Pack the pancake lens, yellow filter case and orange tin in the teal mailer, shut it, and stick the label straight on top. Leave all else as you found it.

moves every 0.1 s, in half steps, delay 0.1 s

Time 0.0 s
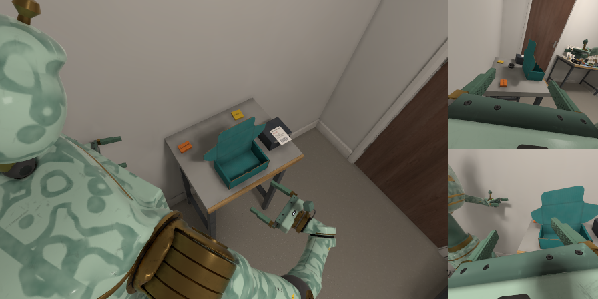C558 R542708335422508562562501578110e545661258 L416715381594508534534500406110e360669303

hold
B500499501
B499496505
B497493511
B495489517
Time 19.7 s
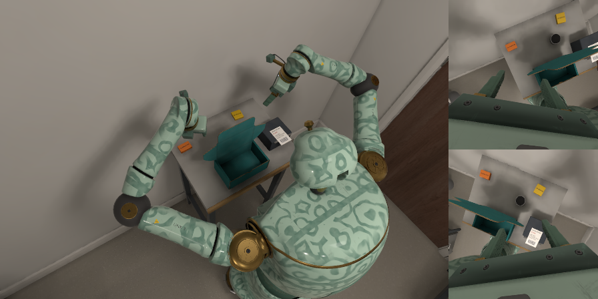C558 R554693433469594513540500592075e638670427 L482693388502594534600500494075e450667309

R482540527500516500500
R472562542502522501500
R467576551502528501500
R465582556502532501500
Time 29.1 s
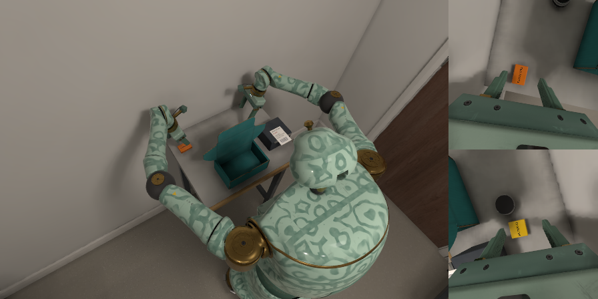C558 R538749457469594486459500591076e618696430 L466747419529594519556500417064e461693337

hold
hold
R513516484
R525532473500498500500
R526548475
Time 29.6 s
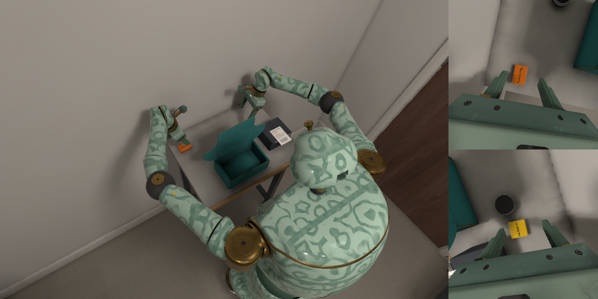C558 R538750456469594486459500591076e620697430 L466747419529594519556500417064e461693337

R517556484
R506556492
R502548496
R501538498
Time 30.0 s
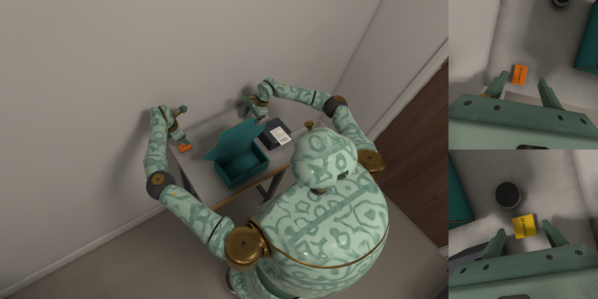C558 R542763453469594486458500591076e624704429 L466747419529594519556500417064e461693337

R501528498
R500514500
hold
R501498498
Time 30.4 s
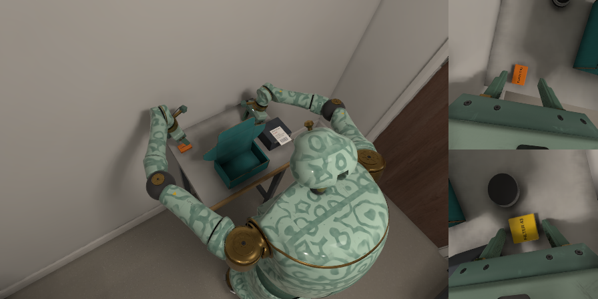C558 R542768453469594486458500591076e624706428 L466747419529594519556500417064e461693337

hold
R501498498500500500471
hold
hold
hold
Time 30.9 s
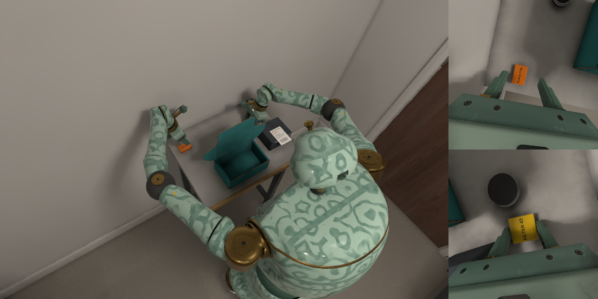C558 R542768453469594486458500591051e624706428 L466747419529594519556500417064e461693337

R500496500
R500480500500500500495
R501460498
R503440495
R505424491500498500500
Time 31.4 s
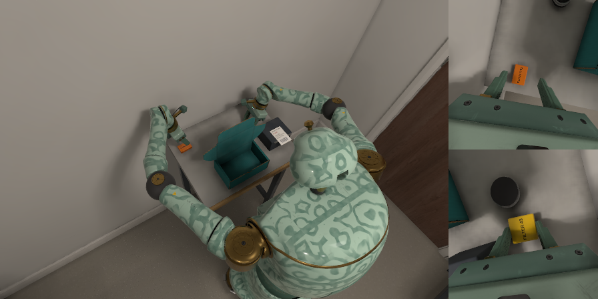C558 R542764453469594486458500591051e624704429 L466747419529594519556500417064e461693337

R508410484
R511404479500498500500
R513400475500496500500
R514400473
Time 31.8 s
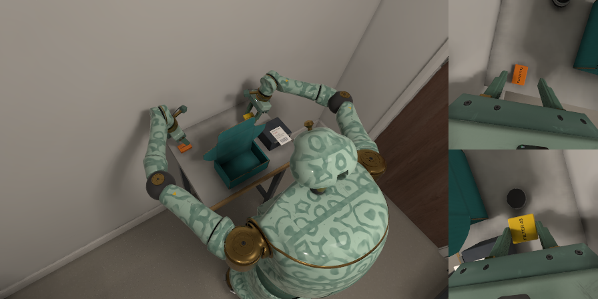C558 R544746450469594486457499590051e628695430 L466747419529594519556500417064e461693337

R514400473
R516404468499496497500
R525412456
R532424442500496500500
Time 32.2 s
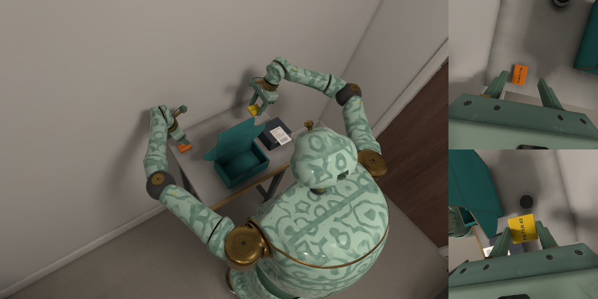C558 R546725444470594485455500589051e631684430 L466747419529594519556500417064e461693337

R541444429500496500500
R548468419
R549490413498498499500
R543508407498496499500
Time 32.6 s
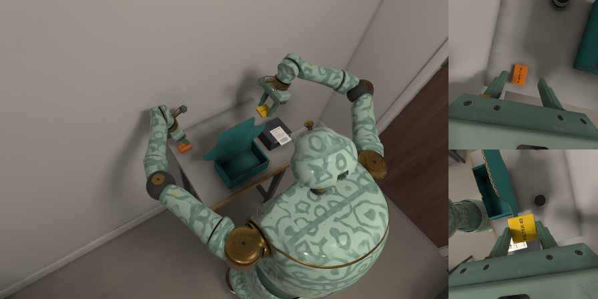C558 R554712430470594485453499588051e641679428 L466747419529594519556500417064e461693337

R523530411498496499500
R500550417499496497500
R475566431
R455574448498496499500
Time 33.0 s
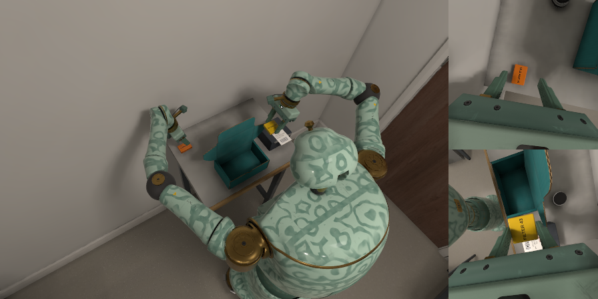C558 R559718411471595485451499587051e645683428 L467747419529594519556500417064e461693337

R447576459
R447574464
R452562471502498501500
R463548476
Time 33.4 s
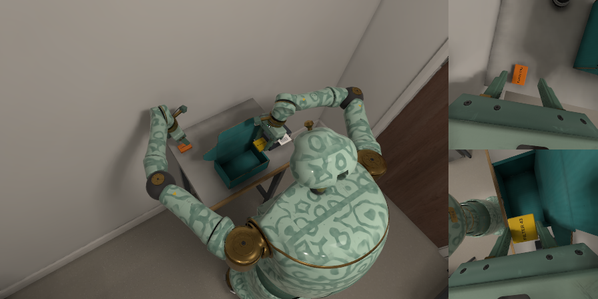C558 R549734402472595483449500586051e633691430 L466747419529594519556500417064e461693337

R480526487
R493508496
hold
R501498498
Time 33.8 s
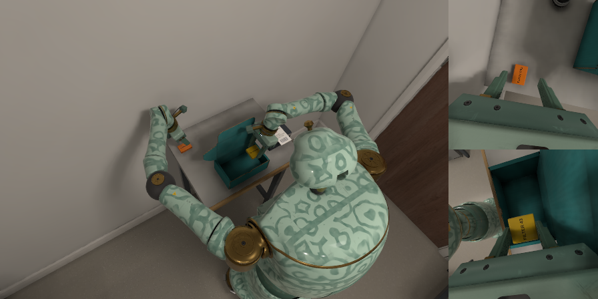C558 R543741399472595484449500586051e628695430 L466747419529594519556500417064e461693337

R501502498 L500502500
R498526499 L499520502
R496554503 L499540502
R495572504 L499554502
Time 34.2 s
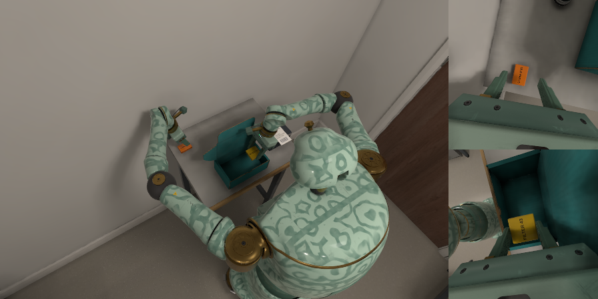C558 R543745398472595484449500586051e627696430 L466750420529594520556500417064e461693337

R497578505 L497560501
R497572505 L497554501
R497562505 L499542502
R498548504 L502532501
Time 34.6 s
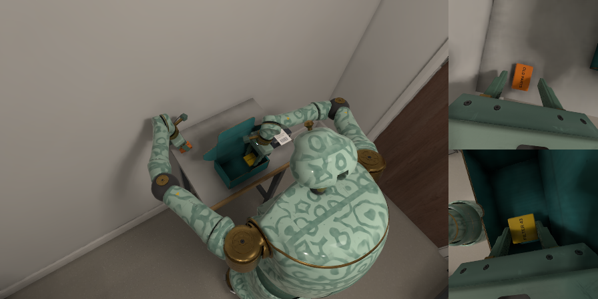C558 R542761400472595484448500586051e627705429 L466762420529594519556500417064e463700339

R499532502499500502500 L501524498
R500514500 L501512498
hold
R503500499
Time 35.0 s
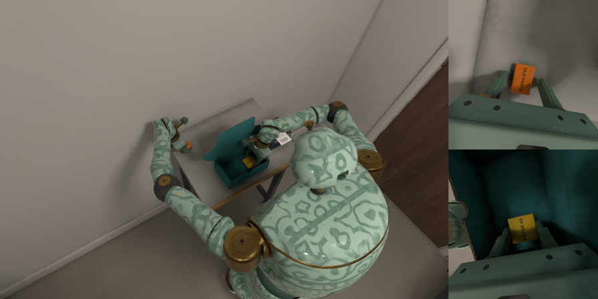C558 R542767400472594483448500586051e628709428 L466767420529594519556500417064e465703340

hold
hold
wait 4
R500500500501500498515 L503498499500500500470
hold
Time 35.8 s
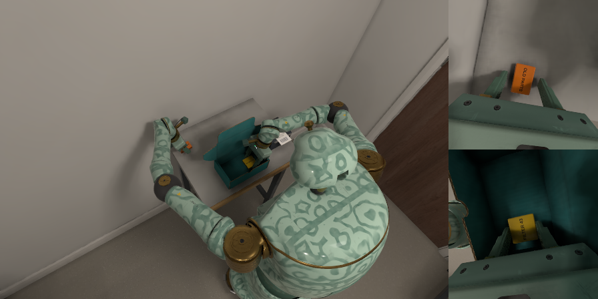C558 R542767400472594483448500586055e628709428 L466766420529594519556500417054e465703339

L500498500
hold
R501488498 L500488500
R502470496 L501468498500500500494
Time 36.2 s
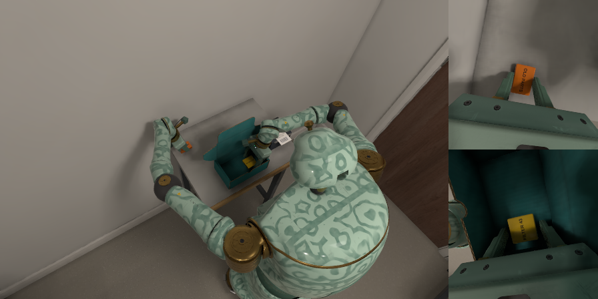C558 R542767400472595483448500586066e627709428 L466766420529594519556500417039e465703340

R503448495 L508444497
R504426493 L520426497
R514416498 L535414498
R533418510500502500500 L550410499500502500500
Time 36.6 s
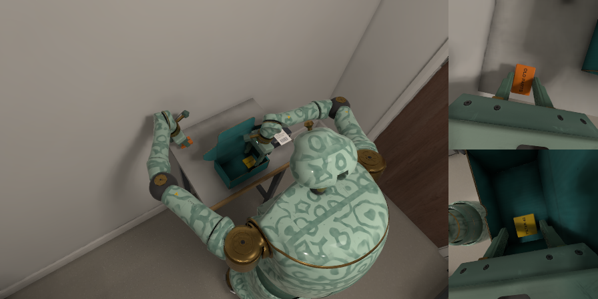C558 R543752400472595484449500586066e629701429 L470751420528594520557500417039e462695337

R553432523500506500500 L561410500
R573452537500508500500 L565408500
R581466548500508500500 L566408498
R584472552499508502500 L566408498500502500500
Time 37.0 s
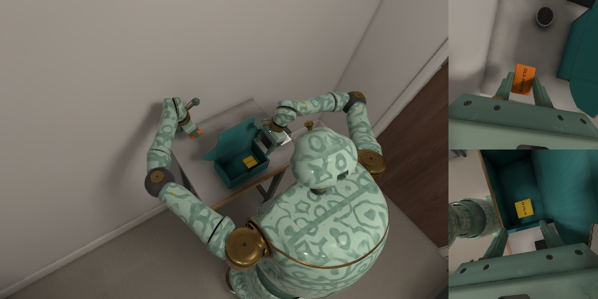C558 R555741406471595485453499588066e640695429 L481734420528594520556500417039e461687337

R575472559498510499500 L564408499
R560474571498512499500 L564408499
R533478584500512500500 L562410498
R502486593500512500500 L564410499500502500500
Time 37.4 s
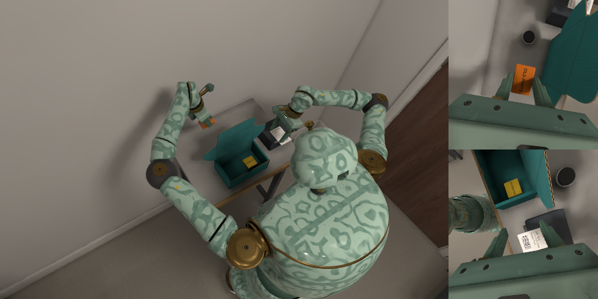C558 R570736420469594487460500592066e658692423 L495714420528594520555501417039e464677339

R472494594500510500500 L564412493
R448500588500510500500 L567418483
R431508573503512499500 L568432463
R416518554503512499500 L571448440498502499500
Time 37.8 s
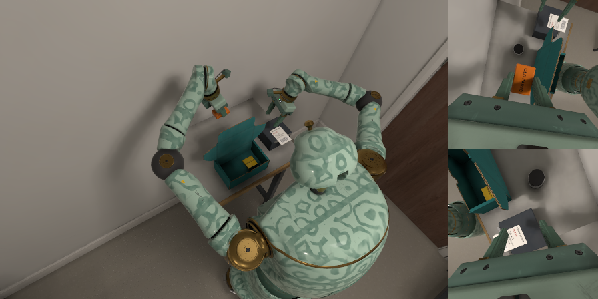C558 R563735440468594488467501594066e652691426 L509696418528594519555501416039e470666342

R408526529502512501500 L569468423
R404534507502510501500e452510507 L564490411e474508476
R404538489502510501500e416520506 L559518416501502498500
R404540480503510499500 L559546429
